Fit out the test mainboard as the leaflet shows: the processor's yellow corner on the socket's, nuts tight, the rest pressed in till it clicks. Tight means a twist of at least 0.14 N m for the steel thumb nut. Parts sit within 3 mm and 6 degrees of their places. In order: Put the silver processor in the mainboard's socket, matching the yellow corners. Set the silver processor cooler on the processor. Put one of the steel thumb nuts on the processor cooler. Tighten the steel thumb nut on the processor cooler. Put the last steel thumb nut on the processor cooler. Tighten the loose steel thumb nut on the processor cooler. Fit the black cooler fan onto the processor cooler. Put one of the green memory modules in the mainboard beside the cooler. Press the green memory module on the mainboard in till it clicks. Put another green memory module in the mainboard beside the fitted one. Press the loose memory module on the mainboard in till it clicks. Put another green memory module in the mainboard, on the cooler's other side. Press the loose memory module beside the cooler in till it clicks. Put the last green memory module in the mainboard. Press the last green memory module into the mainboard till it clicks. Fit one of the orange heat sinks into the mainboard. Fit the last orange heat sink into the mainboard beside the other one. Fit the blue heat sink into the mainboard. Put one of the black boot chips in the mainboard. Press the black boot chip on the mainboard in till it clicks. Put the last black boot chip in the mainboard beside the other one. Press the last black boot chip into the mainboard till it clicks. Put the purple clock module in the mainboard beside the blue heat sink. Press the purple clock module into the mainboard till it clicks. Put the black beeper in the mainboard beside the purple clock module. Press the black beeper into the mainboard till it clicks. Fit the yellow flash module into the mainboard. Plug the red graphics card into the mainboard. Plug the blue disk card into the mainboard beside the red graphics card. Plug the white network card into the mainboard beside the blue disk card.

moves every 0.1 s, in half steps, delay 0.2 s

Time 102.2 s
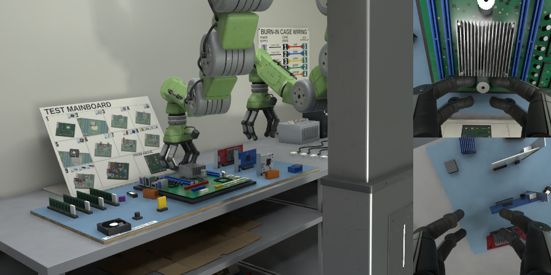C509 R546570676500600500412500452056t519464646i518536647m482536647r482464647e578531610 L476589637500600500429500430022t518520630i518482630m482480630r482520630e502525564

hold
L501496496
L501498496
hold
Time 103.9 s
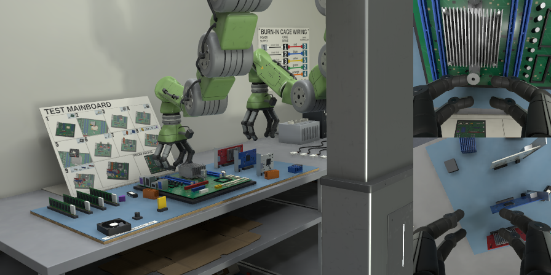C509 R546570676500600500412500452056t519464646i518536647m482536647r482464647e578531610 L473589635500600501429501430031t518519630i518473632m482480630r482520630e501526562

L493500554i500503499
L465496522i500500501
L460496481t500494498i500499501
L482500444
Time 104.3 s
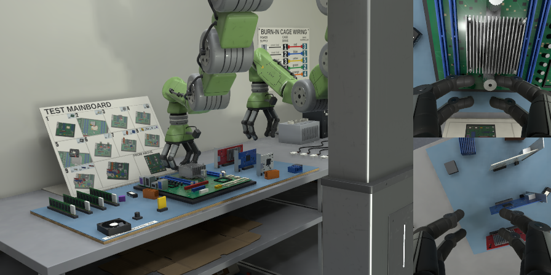C509 R546570675500600500412500452056t519464646i518536647m482536647r482464647e578531610 L477589641500600499429499430027t518525632i518482630m482480630r482520630e502521568

L512496439i500499500
L538500470
L543500513i500508497
L522498552t500501500i500506498
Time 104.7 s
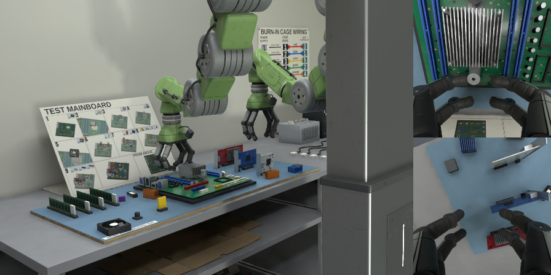C509 R546570676500600499412500452056t519464646i518536647m482536647r482464647e578531610 L473589635500600501429501430030t518519631i518473633m482480630r482520630e501526562

L494502555
L467498523i500501500
L460496481t500494498i500499500
L482498444
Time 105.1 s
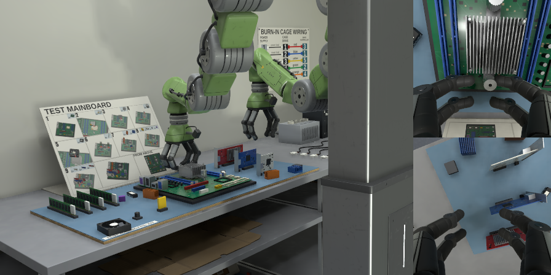C509 R546570675500600500412500452056t519464646i518536647m482536647r482464647e578531610 L477589641500600499429499430028t518525632i518482630m482480630r482520630e502521569

L510496438
L538500470
L544500515
L522498552i500506498
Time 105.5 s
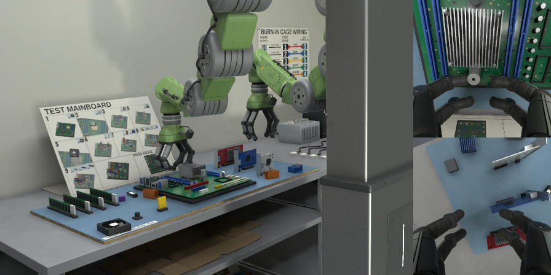C509 R546570676500600499412500452056t519464646i518536647m482536647r482464647e578531610 L473589635500600501429501430031t518520630i518473633m482480630r482520630e501526562

L494502555
L465498525i500501500
L459496482t500494498i500499500
L481500445i500498501
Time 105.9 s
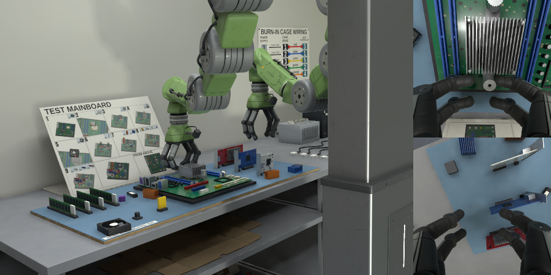C509 R546570675500600500412500452056t519464646i518536647m482536647r482464647e578531610 L477589641500600499429499430027t518525632i518482630m482480630r482520630e502521568

L512496439
L540500469t500501500
L544502512i500508497
L522498552i500506498
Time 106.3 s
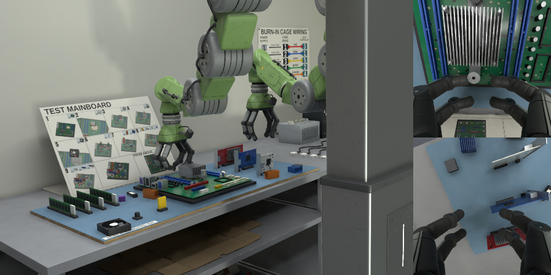C509 R546570676500600499412500452056t519464646i518536647m482536647r482464647e578531610 L473589636500600501429501430030t518519630i518473633m482480630r482520630e501526562

L494502555t500499500i500503499
L465498522i500501500
L459496480t500493498i500499500
L482498444
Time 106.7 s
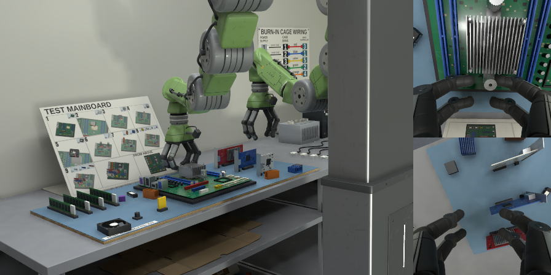C509 R546570675500600500412500452056t519464646i518536647m482536647r482464647e578531610 L477589641500600499429499430028t518526632i518482630m482480630r482520630e502521569

L512496439t500499499
L539500471t500501500i500503499
L544502515i500509497
L522496552i500506498
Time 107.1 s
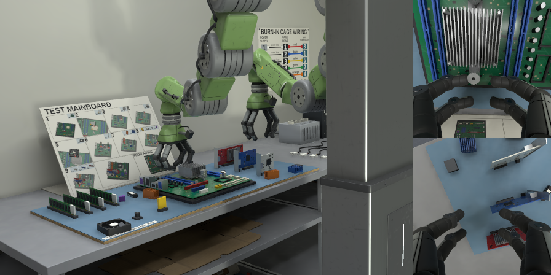C509 R546570676500600499412500452056t519464646i518536647m482536647r482464647e578531610 L473589635500600501429501430030t518519630i518473633m482480630r482520630e501526562

L494502555t500499500i500503499
L465498522i500501500
L456494482t500493498i500499501
L481500445i500498501
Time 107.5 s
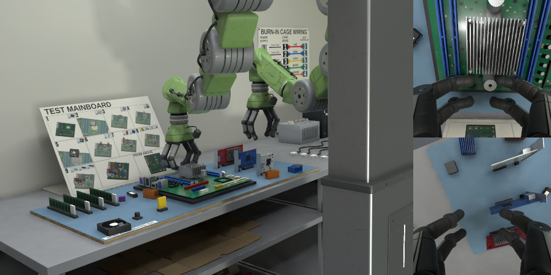C509 R546570675500600500412500452056t519464646i518536647m482536647r482464647e578531610 L477589640500600499429499429028t519526632i518482630m482480630r482520630e502521568

L512496439
L543502469t500501500
L552504506t500501500i500508496
L525496549i500507497
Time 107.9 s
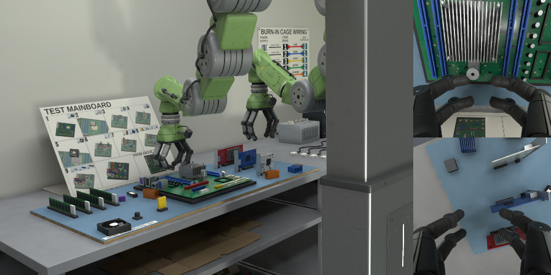C509 R546570677500600499412500452056t519464646i518536647m482536647r482464647e578531610 L472588636500600501429501429030t519519630i518473633m482480630r482520630e501526562

L491500555i500502499
L461500523t500498500
L450498488t500493498i500499501
L478502448t500495498
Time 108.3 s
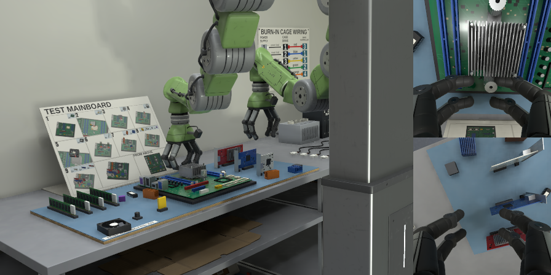C509 R547569675500600500412500452056t519464646i518536647m482536647r482464647e578531609 L478589640500600499429499429029t519526632i518481630m482480630r482520630e502521568

L513496440t500499499
L543498469t499500500
L552502506t500501501i500508497
L524494548i500507497
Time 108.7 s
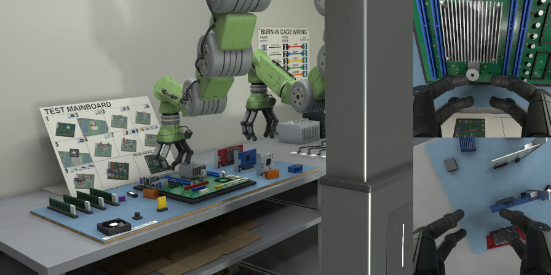C509 R546571677500600499412500452056t519464646i518536647m482536647r482464647e578531610 L472589636500600501429501429030t519519630i518473633m482480630r482520630e501526562

L490500557i500503499
L461500523i500501500
L452498487t499493497i500499500
L478502448
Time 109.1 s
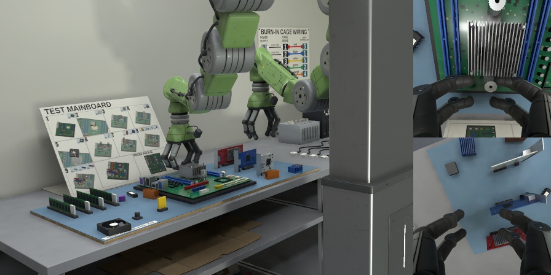C509 R547569675500600500412500452056t519464646i518536647m482536647r482464647e578531610 L478589640500600499429499429029t519526633i518481630m482480630r482520630e502521568

L510496440t500499499i500499500
L532498467i500501500
L535504498497500500500i500508497
L513496521500494500500i500509497
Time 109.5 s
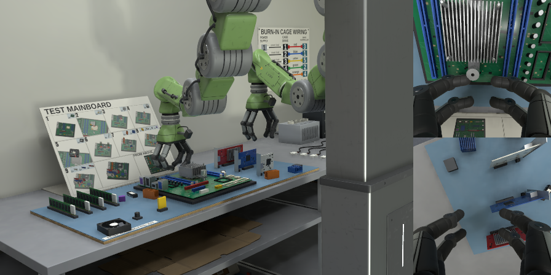C509 R546571677500600499412500452056t519464646i518536647m482536647r482464647e578531610 L472588637500600501429501429030t518519630i518473633m482480630r482520630e501526562

L490498519500482500500i500503499
L483502506500464500500
L490502496500450500500t500500501i500499501
L498500493501462499500
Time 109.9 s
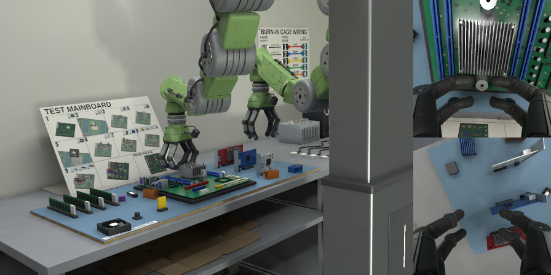C509 R547570675500600500412500452056t519464646i518536647m482536647r482464647e578531610 L476589637500600500433500425022t519520630i518481630m482480630r482520630e502524565

L503496491
hold
hold
hold
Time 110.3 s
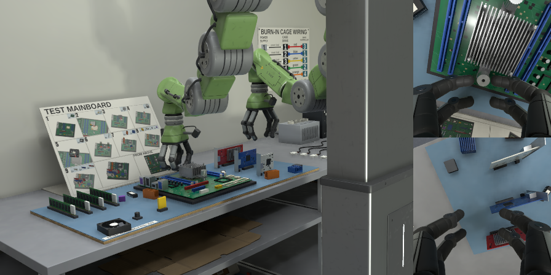C509 R546570676500600500412500452056t519464646i518536647m482536647r482464647e578531610 L474589637500600500453500412023t519520631i518481631m482480630r482520630e501524564

hold
L497500500
L497500500
L499500499
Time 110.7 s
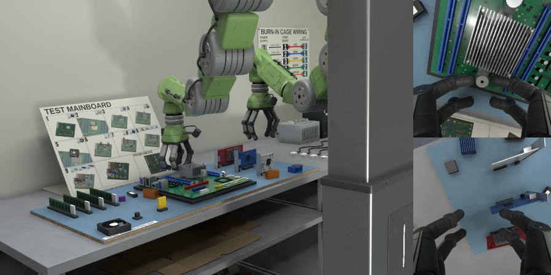C509 R546570676500600500412500452056t519464646i518536647m482536647r482464647e578531610 L474589637500600500453500412023t519520631i518481631m482480630r482520630e501524564

hold
hold
hold
Lt500496500i500503500m500503500r500497500
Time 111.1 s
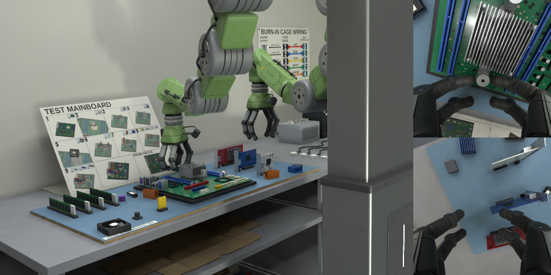C509 R546570676500600500412500452056t519464646i518536647m482536647r482464647e578531610 L474589637500600500453500412023t519520631i518481631m482480630r482520630e501524565

Lt500495500i500505500m500505500r500495500
Lt500495500i500505500
Lt500499500i500505500m500505500r500495500
Lt500502499i500505500m500505500r500495500
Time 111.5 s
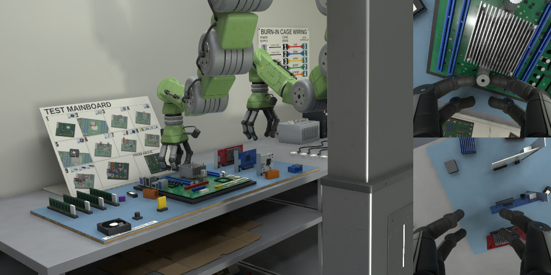C509 R546570676500600500412500452056t519464646i518536647m482536647r482464647e578531610 L474589637500600500453500412016t519516631i518484631m482483630r482517630e501524565

L501498499i500500499m500505500r500495500
Lm500505500r500495500
Li500499499m500505500r500495500
Lm500505500r500495500
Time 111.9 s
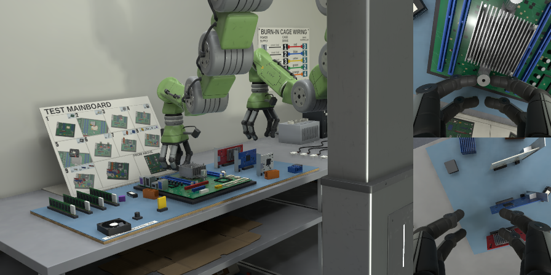C509 R546570676500600500412500452056t519464646i518536647m482536647r482464647e578531610 L474589638500600500453500412016t519518630i518486631m482489630r482511630e501524565

Lm500505500r500495500
Lt500494498i500507497m500506496r500494496
Lt500486493i500518490m500516488r500484488
Lt500481489i500526482m500524480r500476480
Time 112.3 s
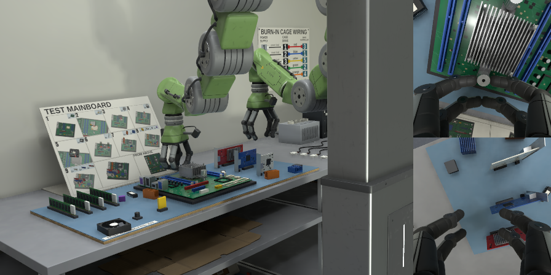C509 R546570676500600500412500452056t519464646i518536647m482536647r482464647e578531610 L474589638500600500453500412016t519518630i518485630m482493631r482506631e501524565

Lt500481488i500526481m500525480r500476480
L500498497500502500500t500480487i500527480r500476480
L503498497500508500500
L504498499500514500500i500528480
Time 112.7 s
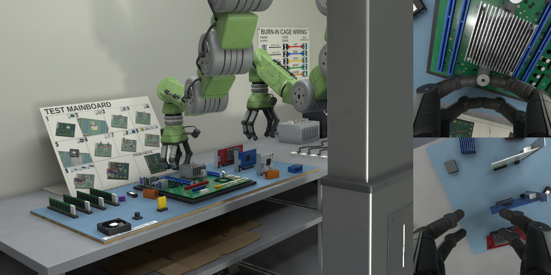C509 R546570676500600500412500452056t519464646i518536647m482536647r482464647e578531610 L474589638500600500453500412012t519515630i518487630m482495629r482505629e501524565

L506498500500524500500
L506498500500530500500
L506498497500522500500
hold
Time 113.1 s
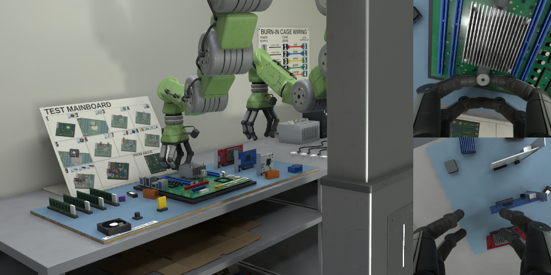C509 R546570676500600500412500452056t519464646i518536647m482536647r482464647e578531610 L474589638500600500442500419012t520514631i518487630m482495629r482505629e501524565

hold
L501498496500504500500
L504498498500522500500
L506498500500540500500
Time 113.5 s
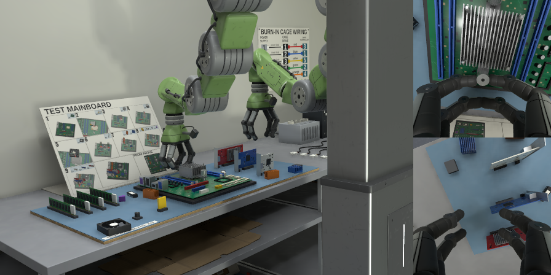C509 R546570676500600500412500452056t519464646i518536647m482536647r482464647e578531610 L474589638500600500437500423012t520514631i518487631m482495629r482505629e501523565

L504498498500532500500
Lt499483488i501526482m500522483r500478483
L501498496t499481486i501528479m500525480r500476480
Li501528479
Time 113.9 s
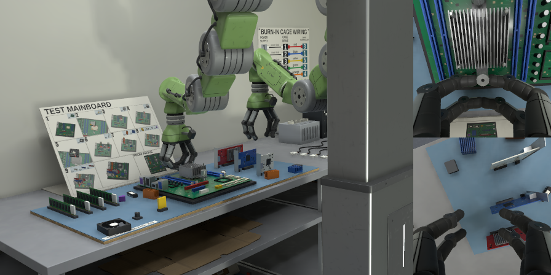C509 R546570676500600500412500452056t519464646i518536647m482536647r482464647e578531610 L475589639500600500423500436011t520514631i518487631m482495629r482505629e501523566

L501498496501506501500i501528479
L503498497500524500500t498481486i501528479
L507498498500540500500
L504498498500532500500
hold
